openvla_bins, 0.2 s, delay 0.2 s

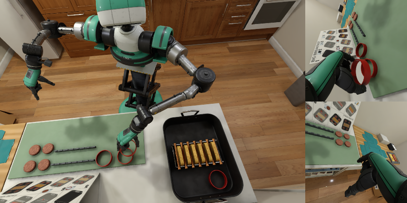R -592 -58 801, 3 51 86, -47 77 -44, 65, tips 15 -7 125, 15 101 125, 6 44 74, -10 40 66, -21 39 60. L -122 228 729, 8 83 55, 98 -15 9, 55, tips 15 0 124, 15 -96 126, 6 -44 68, -10 -41 60, -22 -41 55. Base. Camera 846, -2 -51 -86

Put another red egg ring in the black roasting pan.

128 128 128 128 128 128 172 128 128 128 128 128 128 128 128 128 128 128 128 128 128 128 160 139 112 127 122 118 108 128 128 128 128 128 128 128 128 128 128 128 128 128 128 128 128 128 128
